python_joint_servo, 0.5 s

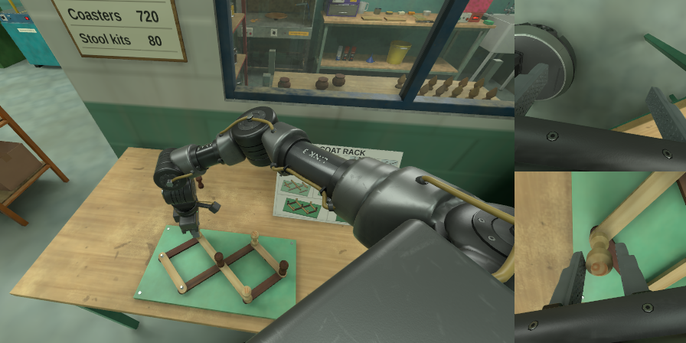R joints 79 3 -110 68 -67 -3 88, 545 -62 94, 0 0 -100, -93 36 0, 34. L joints 94 74 -122 125 -66 -15 -125, 331 450 163, 0 0 -100, 99 13 0, 110. Torso joints 890. Base. Camera 119 -42 766, 59 -36 -72, -52 -85 0
right.servo_j([1.380, 0.047, -1.927, 1.193, -1.165, -0.048, 1.542])
right.gripper.move(0.034)
left.servo_j([1.632, 1.289, -2.126, 2.190, -1.149, -0.267, -2.177])
left.gripper.move(0.110)
torso.move(0.890)
base.move(0.000, 0.000, 0.000)

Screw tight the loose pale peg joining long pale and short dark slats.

right.servo_j([1.491, 0.002, -2.167, 1.256, -0.977, 0.096, 0.544])
left.servo_j([1.637, 1.291, -2.125, 2.193, -1.155, -0.264, -2.175])
torso.move(0.888)
